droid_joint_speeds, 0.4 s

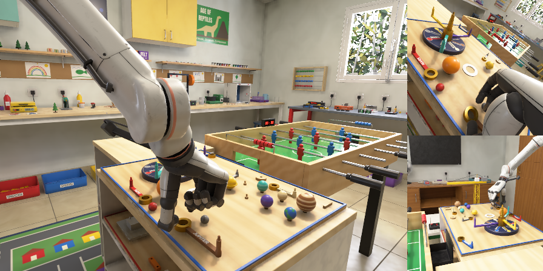R joints 43 29 107 39 56 -119, 535 -258 812, -3 10 -99, 91 42 1, 25, tips 23 34 154, 24 99 156, 9 62 106, -14 57 94, -30 55 84. Torso joints 452. Base. Camera 292 -677 1101, 56 80 -21, 82 -57 2

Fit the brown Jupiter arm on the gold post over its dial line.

[-0.01, 0.06, 0.02, 0.09, -0.09, -0.04, 0.82, 0.000, 0.000, 0.000, 0.000, 0.000, 0.000, 0.000, 0.000, 0.000, 0.000, 0.000, 0.000, 0.000, 0.000, 0.000, 0.000, 0.000, 0.000, 0.000]
